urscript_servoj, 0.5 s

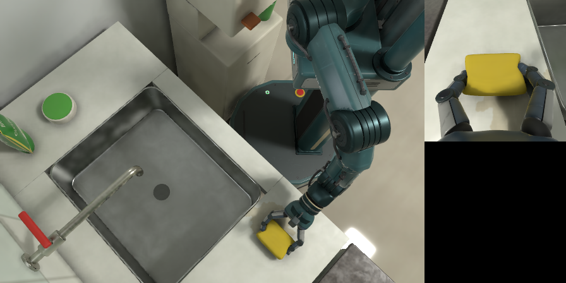R joints -54 -55 89 83 69 -51 81, 176 530 822, 57 57 -59, 71 -71 0, 75, tips 0 -48 122, 10 41 123, -10 42 123. Torso joints 791. Camera 363 597 1849, -1 -31 -95, -100 -1 1
servoj([-0.9383, -0.9586, 1.5618, 1.4450, 1.2023, -0.8877, 1.4181])
rq_move(74)
set_thumb([0.000, -0.048, 0.122])
set_index([0.010, 0.041, 0.123])
set_middle([-0.010, 0.042, 0.123])
set_torso([0.791])

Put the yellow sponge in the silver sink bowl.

servoj([-0.7494, -0.9881, 1.3814, 1.5926, 1.0417, -0.8092, 1.3963])
rq_move(110)
set_thumb([0.000, -0.043, 0.122])
set_index([0.010, 0.037, 0.123])
set_middle([-0.010, 0.037, 0.123])
